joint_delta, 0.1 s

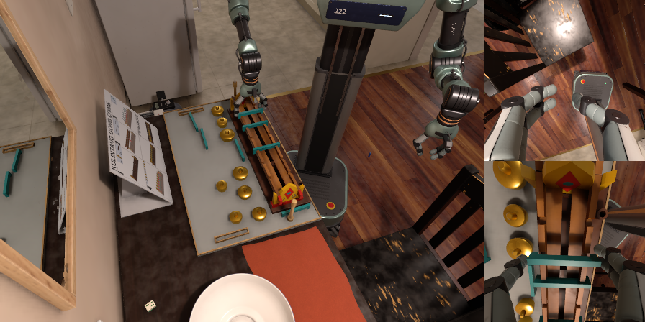R joints -56 43 124 26 -63 -100, 143 -351 867, 0 1 -100, -58 81 1, 103, tips 0 -64 145, 12 52 147, -12 61 146. L joints -12 18 124 17 -110 100, 341 299 968, 0 4 -100, 0 -100 -4, 23, tips 0 20 146, 12 -19 146, -12 -19 147. Torso joints 875. Base. Camera 1174 -163 1800, -62 -13 -77, -21 98 0

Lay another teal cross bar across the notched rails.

R503486490494507487484t500509501i500498500m500491501 L500500500500500500501t500500500i500500500m500500500 B500500500
